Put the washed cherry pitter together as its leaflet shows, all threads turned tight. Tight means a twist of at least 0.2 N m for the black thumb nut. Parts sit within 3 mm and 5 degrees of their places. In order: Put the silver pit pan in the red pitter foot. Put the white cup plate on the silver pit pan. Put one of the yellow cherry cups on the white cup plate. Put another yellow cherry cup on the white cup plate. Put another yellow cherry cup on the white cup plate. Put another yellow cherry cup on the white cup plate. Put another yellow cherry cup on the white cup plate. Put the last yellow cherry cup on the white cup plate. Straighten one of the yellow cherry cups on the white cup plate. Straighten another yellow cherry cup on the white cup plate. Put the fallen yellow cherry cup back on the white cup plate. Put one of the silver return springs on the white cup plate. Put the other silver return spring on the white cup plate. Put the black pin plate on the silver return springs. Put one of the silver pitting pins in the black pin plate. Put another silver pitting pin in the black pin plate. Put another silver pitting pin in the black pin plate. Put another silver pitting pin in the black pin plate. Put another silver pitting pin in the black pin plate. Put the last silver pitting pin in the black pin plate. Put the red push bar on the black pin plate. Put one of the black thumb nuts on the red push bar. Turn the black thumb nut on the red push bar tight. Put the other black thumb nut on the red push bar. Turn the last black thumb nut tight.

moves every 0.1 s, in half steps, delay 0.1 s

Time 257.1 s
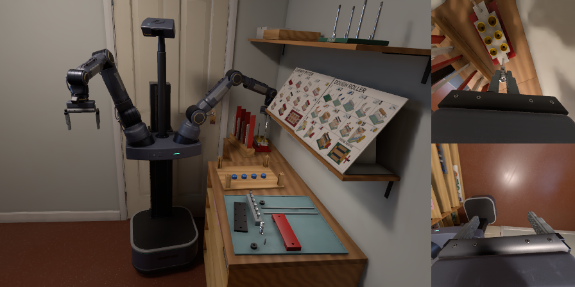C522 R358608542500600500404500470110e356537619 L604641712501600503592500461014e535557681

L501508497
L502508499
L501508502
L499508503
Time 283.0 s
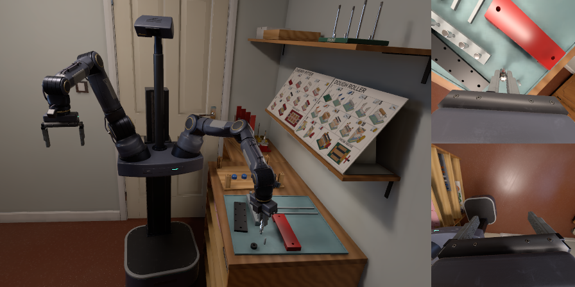C522 R363608492500600500404500471110e361537570 L565677480514598511560500420014e541600548

L501406534
L500422557
L502438588500500500500
L503448613
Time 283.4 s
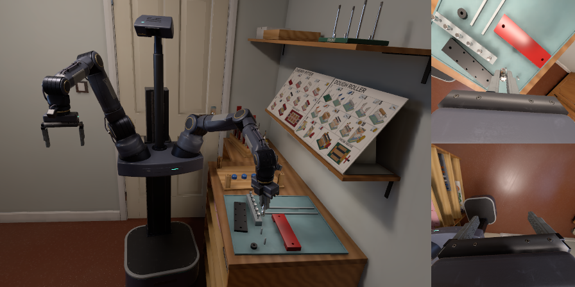C522 R363608492500600500404500471110e361537570 L565657488514598510560500420014e546582561

L503456625e523422615
L503454632e510424621
L501454632501500502500e495426618
L502454634e479426614
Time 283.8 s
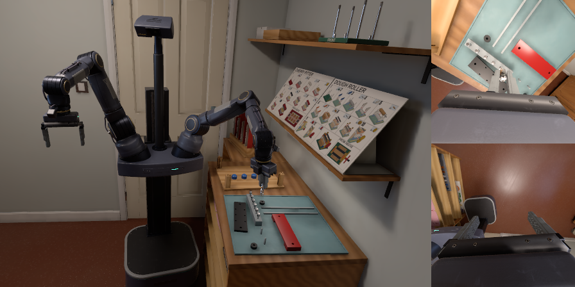C522 R363608492500600500404500471110e361537570 L566649510514598510560499420014e548569580

L503454632e462428607
L503454630e445428602
L501452632e424428595
L501454632e405430582
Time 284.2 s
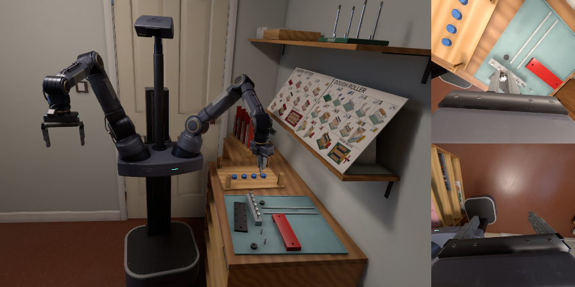C522 R363608492500600500404500471110e361537569 L567638541514599510560500420014e536549608

L503454632e388432562
L503454630
L503452630
L503452632
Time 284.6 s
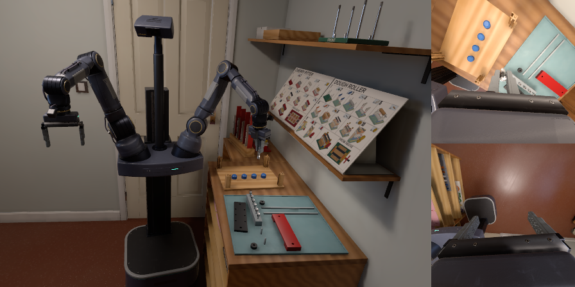C522 R363608492500600500404500471110e361537569 L568630565514599510560500420014e518539617

L504452633
L503454632
L504454633
L503456630
